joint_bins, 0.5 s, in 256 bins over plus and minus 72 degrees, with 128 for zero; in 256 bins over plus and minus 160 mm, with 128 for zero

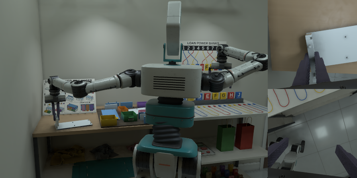R joints 127 57 -104 102 -67 103 -135, 420 -299 1139, 0 0 -100, 0 -100 0, 128. L joints 106 130 -95 73 -101 94 -18, 17 752 925, 0 -1 -100, 64 -77 1, 13. Torso joints 394. Base. Camera -1282 -139 1416, 95 26 -19, 26 -96 1

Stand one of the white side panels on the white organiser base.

128 128 128 128 128 128 128 255 129 128 127 127 128 127 128 0 128 128 128 128
